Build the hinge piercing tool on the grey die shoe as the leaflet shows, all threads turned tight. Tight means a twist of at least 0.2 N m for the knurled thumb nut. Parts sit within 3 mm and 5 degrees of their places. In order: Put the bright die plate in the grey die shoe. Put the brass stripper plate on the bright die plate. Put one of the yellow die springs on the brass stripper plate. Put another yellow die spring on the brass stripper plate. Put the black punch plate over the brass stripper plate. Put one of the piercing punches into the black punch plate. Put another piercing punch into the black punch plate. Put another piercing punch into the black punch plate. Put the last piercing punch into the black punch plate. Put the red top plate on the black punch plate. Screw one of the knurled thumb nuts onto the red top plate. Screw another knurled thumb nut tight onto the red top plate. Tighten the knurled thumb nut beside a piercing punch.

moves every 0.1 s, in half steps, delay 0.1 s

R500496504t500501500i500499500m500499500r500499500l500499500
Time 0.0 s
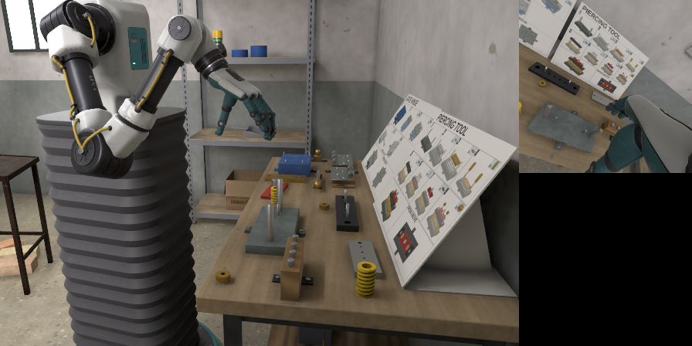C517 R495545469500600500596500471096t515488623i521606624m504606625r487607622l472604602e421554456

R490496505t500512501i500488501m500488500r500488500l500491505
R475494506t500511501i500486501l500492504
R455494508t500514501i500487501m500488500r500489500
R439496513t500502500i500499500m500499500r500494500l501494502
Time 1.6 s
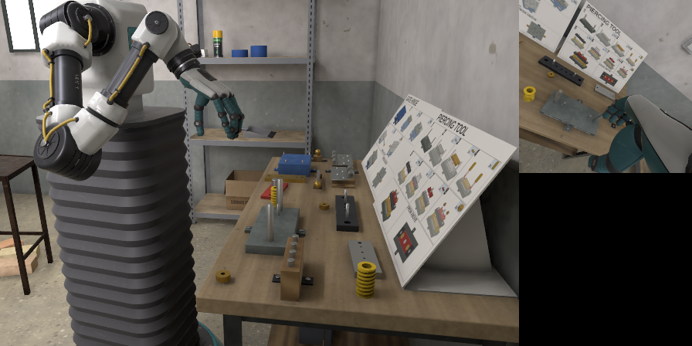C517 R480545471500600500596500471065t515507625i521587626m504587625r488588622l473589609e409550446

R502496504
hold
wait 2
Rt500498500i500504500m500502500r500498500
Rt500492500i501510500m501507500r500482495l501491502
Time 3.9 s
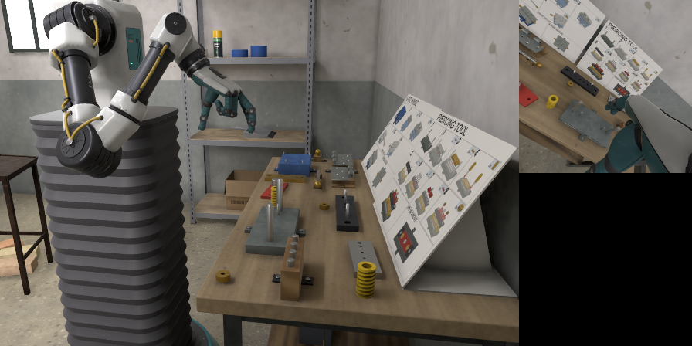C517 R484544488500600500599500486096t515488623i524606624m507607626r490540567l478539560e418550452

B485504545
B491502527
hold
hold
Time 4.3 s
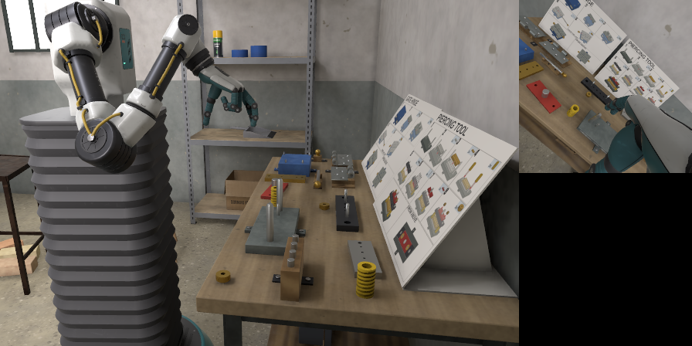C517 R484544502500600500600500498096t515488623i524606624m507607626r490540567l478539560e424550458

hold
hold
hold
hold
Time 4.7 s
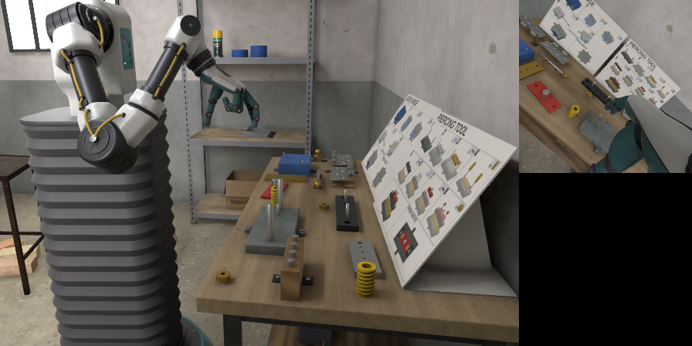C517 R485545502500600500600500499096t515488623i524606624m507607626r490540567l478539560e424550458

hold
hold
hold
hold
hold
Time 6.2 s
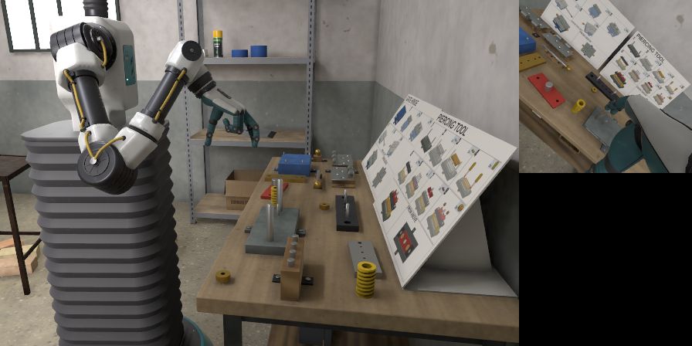C517 R485559502500600500600500499096t515488623i524606624m507607626r490540567l478539560e423563457

R500540504e505538488
R500532502e511534487
R498516502e515522487
hold
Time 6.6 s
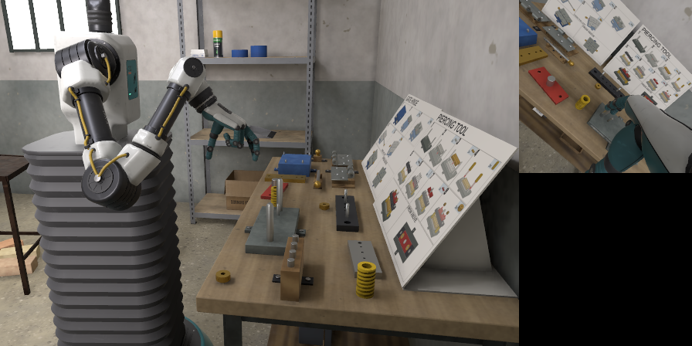C517 R485567502500600500600500499096t515488623i524606624m507607626r490540567l478539560e425572456

hold
hold
hold
hold
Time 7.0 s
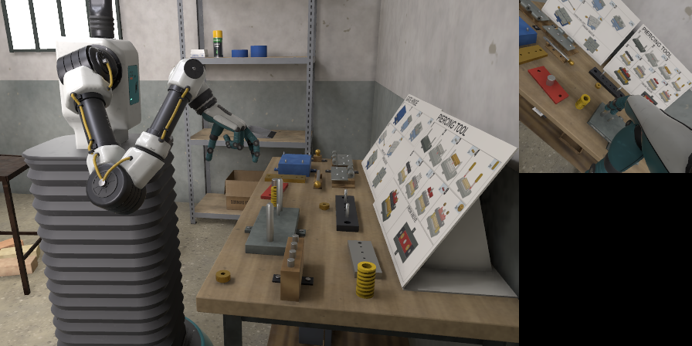C517 R485567502500600500600500499096t515488623i524606624m507607626r490540567l478539560e427573456

hold
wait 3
R500498504
R501498506502500500500
R503500508506498503500
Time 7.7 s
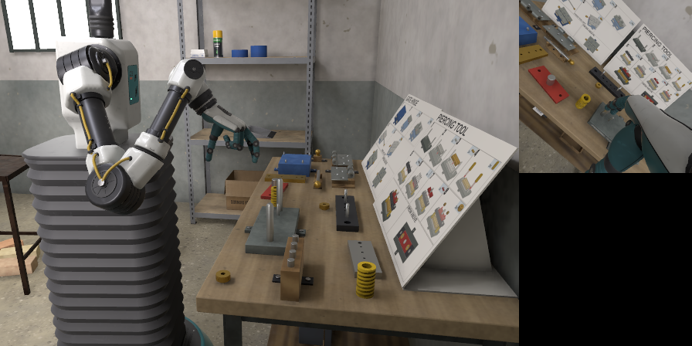C517 R485568502500600500600500499096t515488623i524606624m507607626r490540567l478539560e426573456

R507500511510498503500
R509502513512498503500
R511502517516498503500
R512502521520498506500
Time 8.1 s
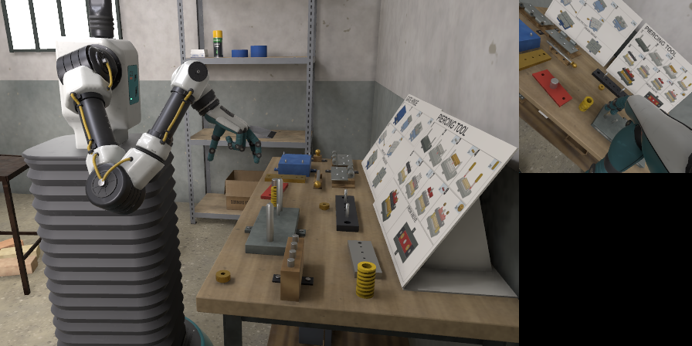C517 R486568504498600506600502500096t515488623i524606624m507607626r490540567l478539560e426573456

R516500523524498506500
R518500524527500508500
R520498526531500509500
R522496526535502509500
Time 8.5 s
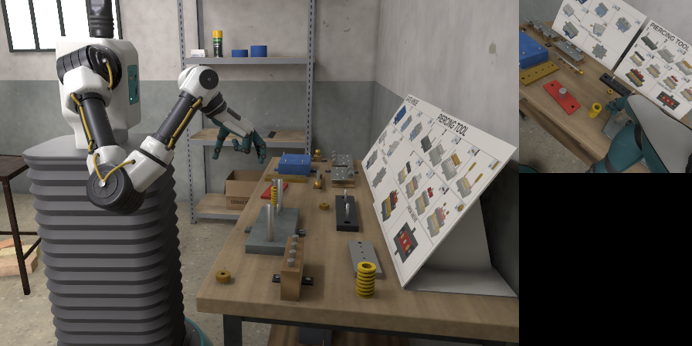C517 R489569508493597522600507502096t515488623i524606624m507607626r490540567l478539560e427573456

R524492526539504509500
R526488524543504512500
R530484525549506512500
R536480521553510515500
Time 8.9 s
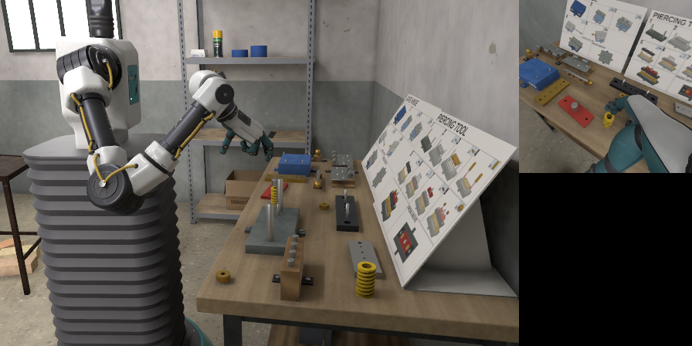C517 R493568514488589543599512503096t515488623i524606624m507607626r490540567l478539560e427573457

R541476514555514517500
R548470504559518517500
R555466495563522518500
R562462483567526520500
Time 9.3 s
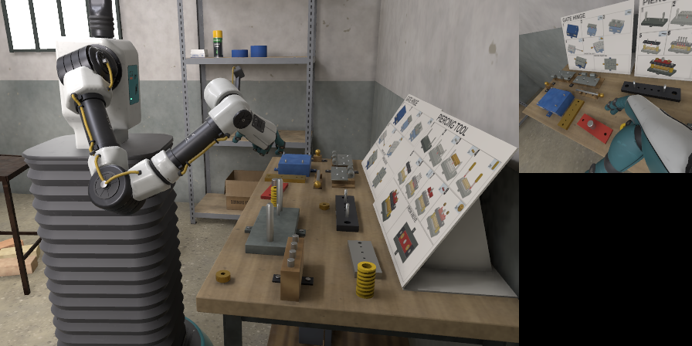C517 R502562518484561577597524502096t515488623i524606624m507607626r490540567l478539560e427574457

R571460468570532522500
R585456449576538523500
R597454428580546523500
R602450409582550521500
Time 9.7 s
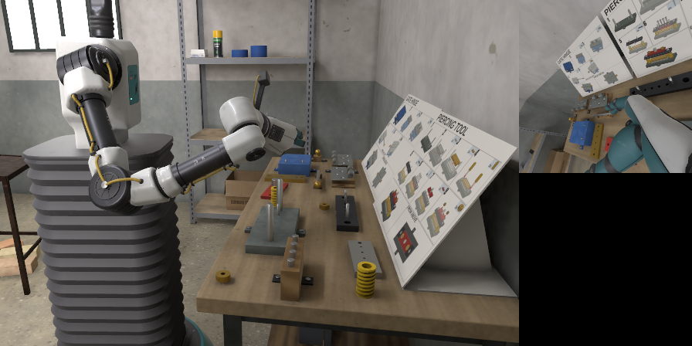C517 R518552512497514599592539497096t515488623i524606624m507607626r490540567l478539560e427574458

R606448393584554521500
R601446384583556517500
R591444381581556515500
R581444379581554511500
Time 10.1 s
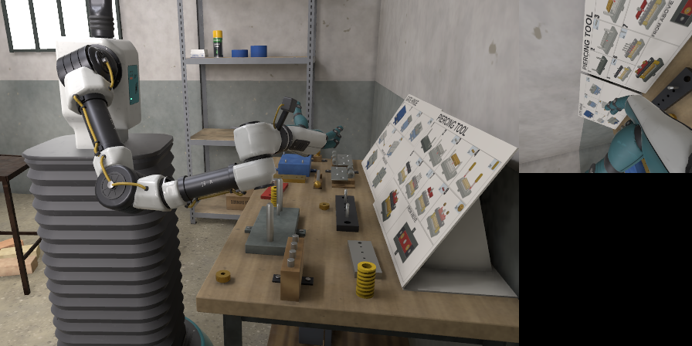C517 R540540490533461586583556493096t515488623i524606624m507607626r490540567l478539560e430574460

R571442380582550507500
R559444383582548503500
R546446386582546501500
R534452387583544497500
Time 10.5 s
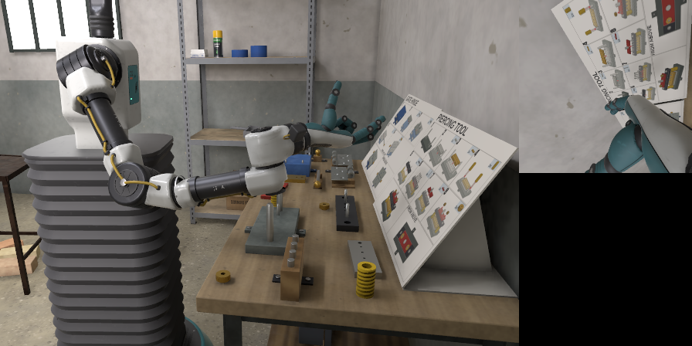C517 R555530467557431544578563498096t515488623i524606624m507607626r490540567l478539560e436573464

R522460391583542493500
R513470399583540491500
R504480406583538489500
R495490415581536487500
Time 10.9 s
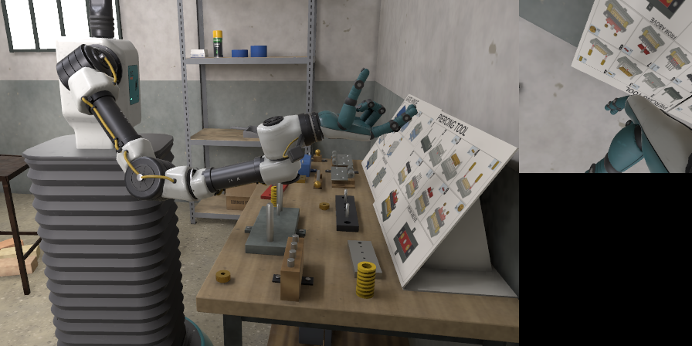C517 R562522440560422482580559511096t515488623i524606624m507607626r490540567l478539560e444570469

R489502425582536485500
R484510432580538483500
R481518446578536481500
R478526456580536479500
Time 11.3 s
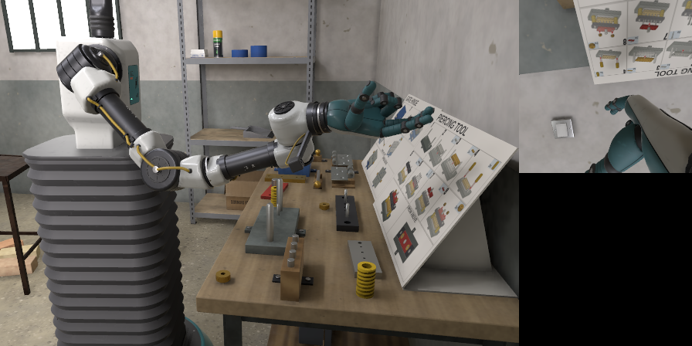C517 R561525418539448424590540519096t515488623i524606624m507607626r490540567l478539560e451566473

R477534470578536479500
R476542480580536479500
R477550490582534479500
R480558500584532481500
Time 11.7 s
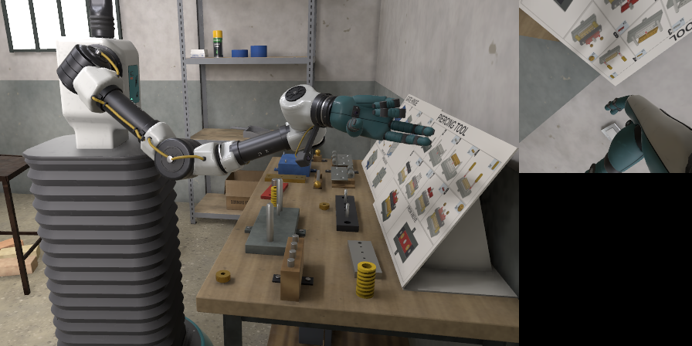C517 R556535409512496401598518512096t515488623i524606624m507607626r490540567l478539560e458560477

R485562509586530483500
R492558517580524485500
R498550524571516488500
R500542526563512489500
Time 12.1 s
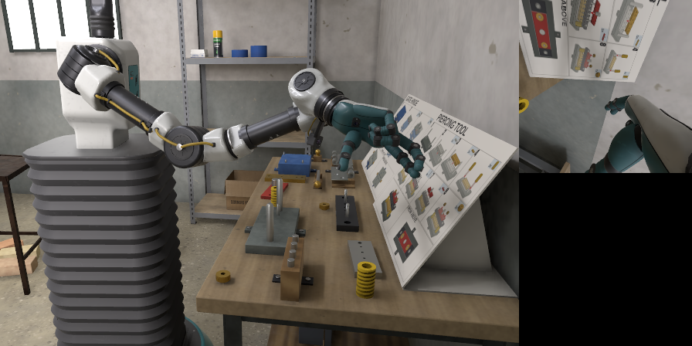C517 R553550411496551414600503497096t515488623i524606624m507607626r490540567l478539560e463554478

R502534528555508491500
R503528530551506492500
R505522531547502494500
R505516531543502494500
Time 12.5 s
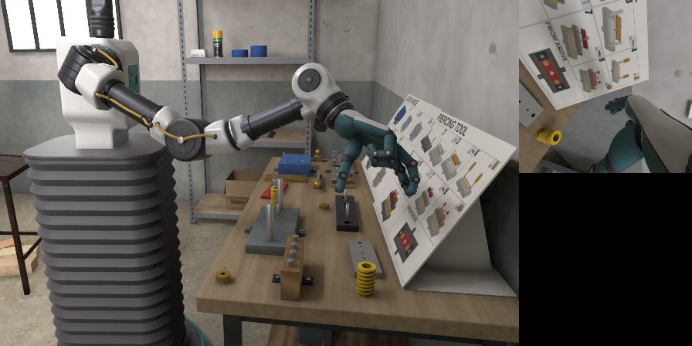C517 R553560417495581441600499491096t515488623i524606624m507607626r490540567l478539560e465549476

R505514531541502496500
R503508530537502495500
R503502530532500497500
R502502528530498497500
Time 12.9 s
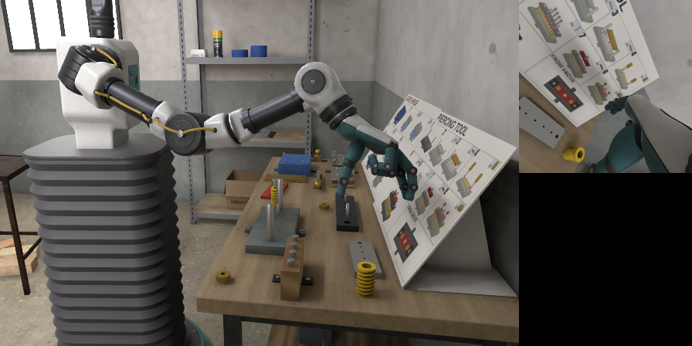C517 R555564424498594467599499489096t515488623i524606624m507607626r490540567l478539560e465546473

R502498526528500496500
R500496524524500498500
R500494524522500500500
R500496520518498500500
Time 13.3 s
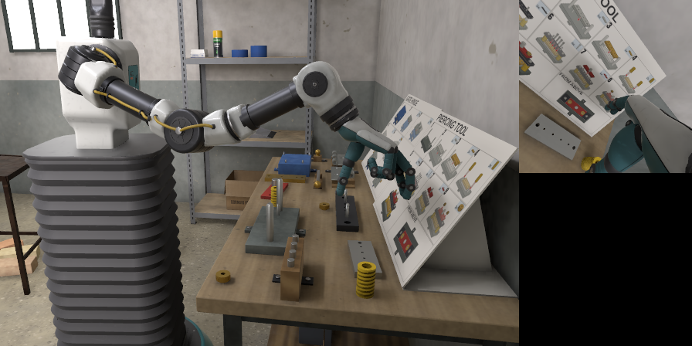C517 R556565430499599486599499489096t515488623i524606624m507607626r490540567l478539560e466544471

R498496518514498499500
R499494514512500499500
R497492512508500499500
R497494508506500499500
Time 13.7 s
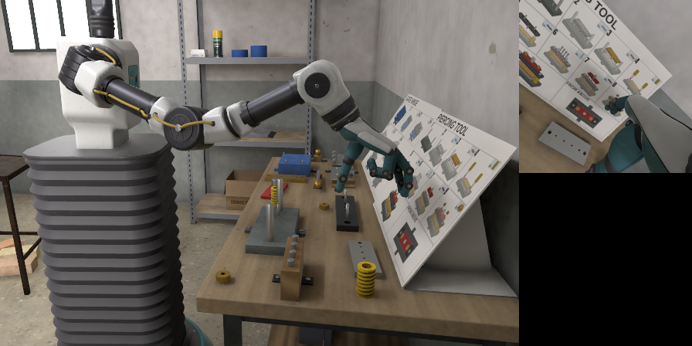C517 R556565433499600497600500490096t515488623i524606624m507607626r490540567l478539560e466542471

hold
hold
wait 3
R496494502
hold
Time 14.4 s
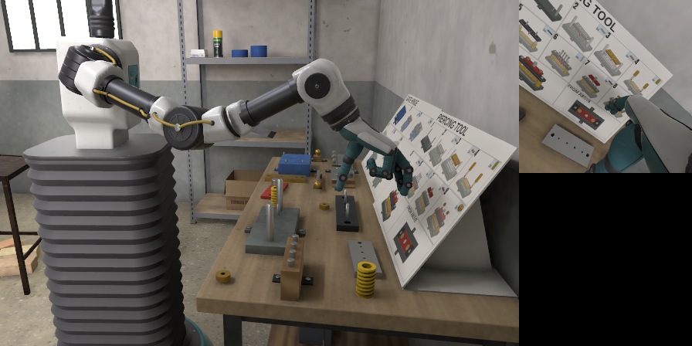C517 R556565434500600500600500490096t515488623i524606624m507607626r490540567l478539560e466542470

hold
R496496504
hold
hold
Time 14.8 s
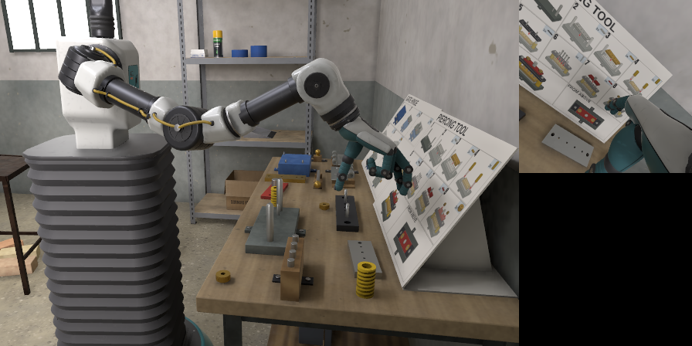C517 R556565434500600500600500490096t515488623i524606624m507607626r490540567l478539560e466542470

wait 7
R498510504t500514502i500488502m500491500
R497528506t500517502i500484502m500488500
R495558508t500515501i500486501m500489500
R495576508t500504500i500492500m500489500
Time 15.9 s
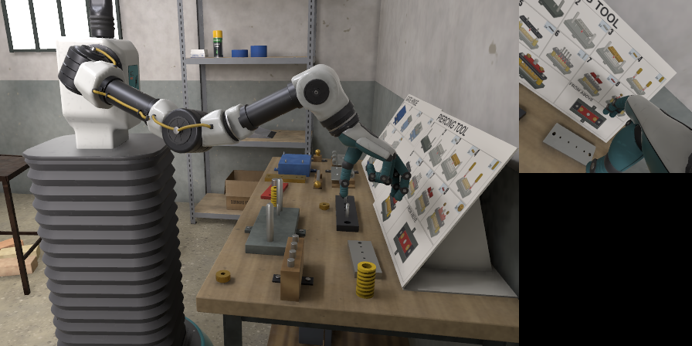C517 R556569435500600500600500490079t515501625i524592626m507597626r490540567l478539560e465544470

R495586510t500503500i500498500m500495500
R497582510i500498500m500495500
R497564508498498500500t500504500i500501500m499500500r500500499
R497540506t500512500i500496500m500495500r500500498l501501498
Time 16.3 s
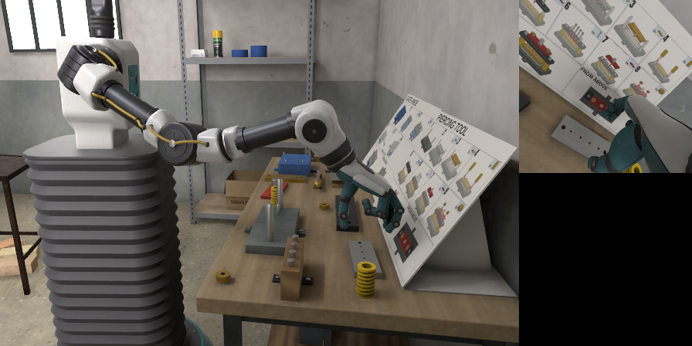C517 R556585436500600500600500490069t515505625i524588626m507590626r490540567l478539560e462551471

R496518504t500503500i500499500m500497500r500500499l501500499
R496504504t501511499i500493500m500492499r500501498l501500498
Rt500494500i500501500m500501500r500500501l500500501
Rm500502500l500500501
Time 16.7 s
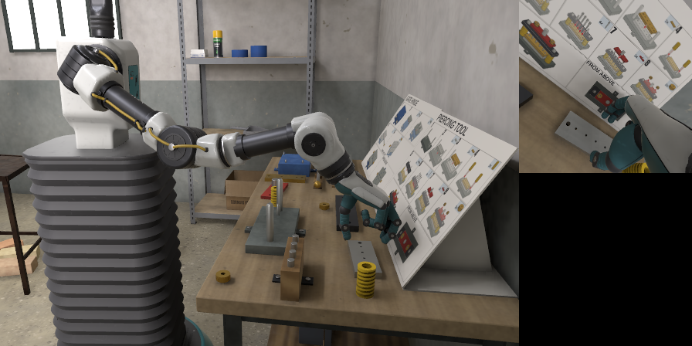C517 R556591436500600500600500491054t515515624i524584626m506584625r490540565l479539558e461554472

hold
hold
R498498502
R498502502
R498506504500500498500
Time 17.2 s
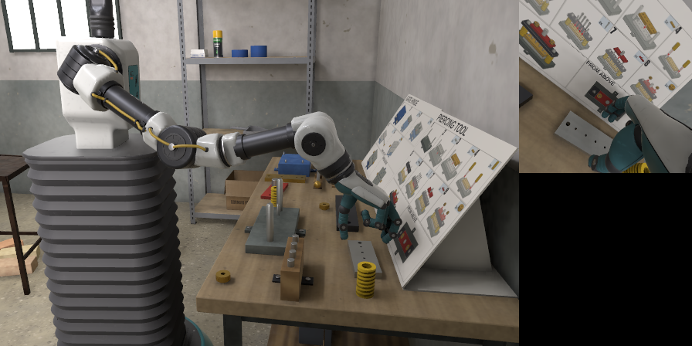C517 R556591436500600500600500491065t515507625i524587626m506587625r490540566l479539559e461553472

R498508504
R498508502
R498508502
R498506502
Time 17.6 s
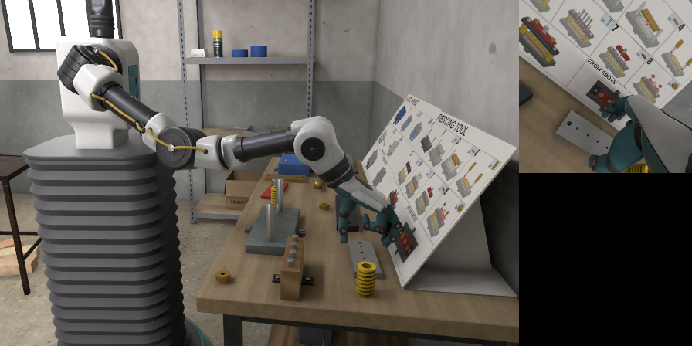C517 R556593436500600500600500491065t515507625i524587626m506587625r490540566l479539559e460554472

R498506502
R498506502
R496508504
R496508504502500500500
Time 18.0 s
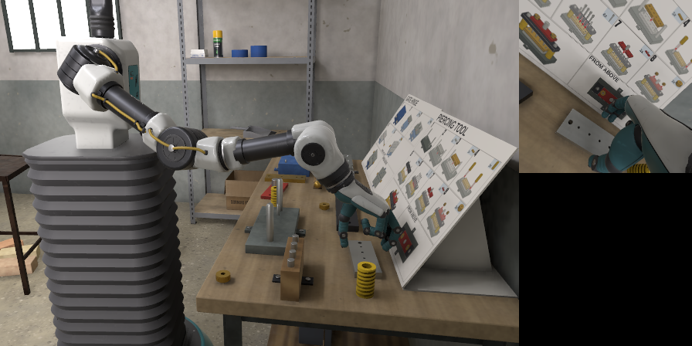C517 R556595436500600500600499491065t515507625i524587626m506587625r490540566l479539559e460554472

R498508502
R498506502
R498506502
R498506504
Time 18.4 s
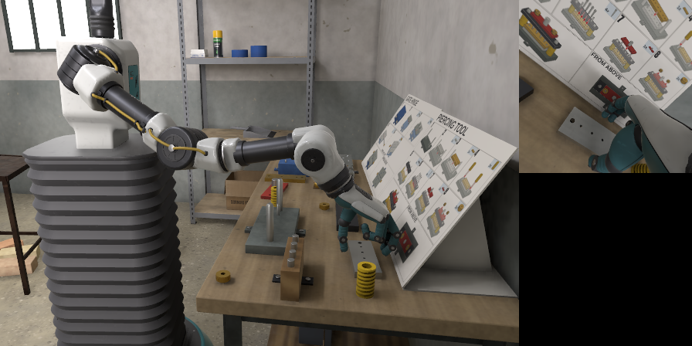C517 R556598436500600501600500491065t515507625i524587626m506587625r490540566l479539559e460554472

R498506502
R496508504
R496508502
R498506502
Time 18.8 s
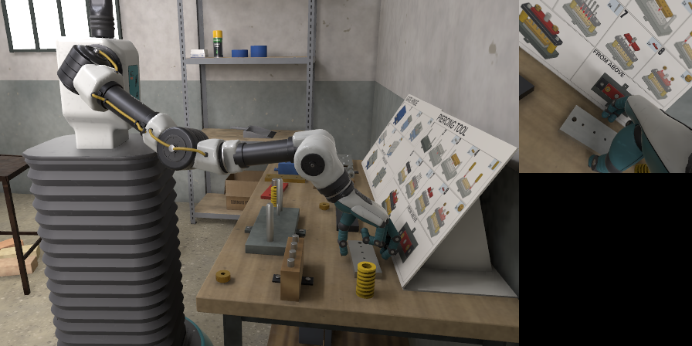C517 R556600436500600501600500491065t515507625i524587626m506587625r490540566l479539559e460555473

R498504502
R498502504
R496502504
hold
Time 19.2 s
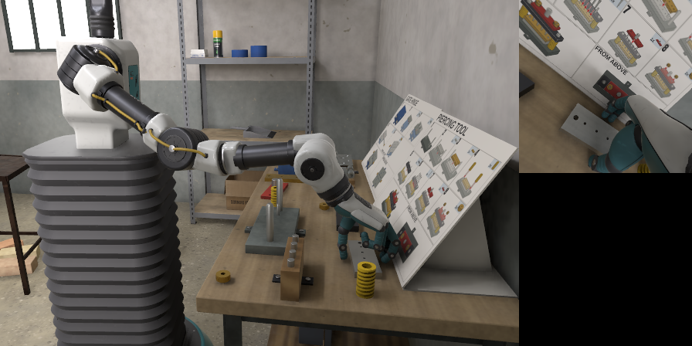C517 R556602436500600501600500491065t515507625i524587626m506587625r490540566l479539559e461555473

R498500502
R498500502
R498502504
R496504504
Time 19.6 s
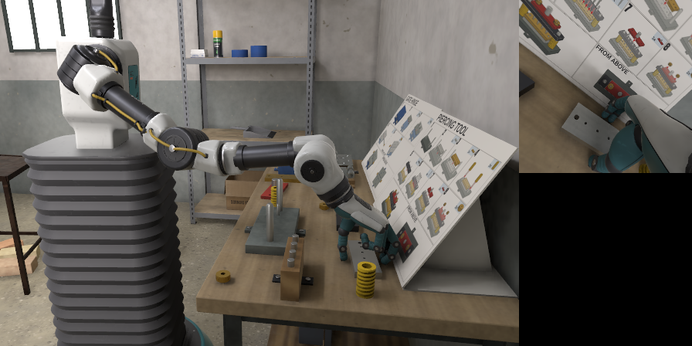C517 R556603436501600501600499491065t515507625i524587626m506586625r490540566l479539559e461555473

R496496502m500501500
Rt500499499
R498496502
hold
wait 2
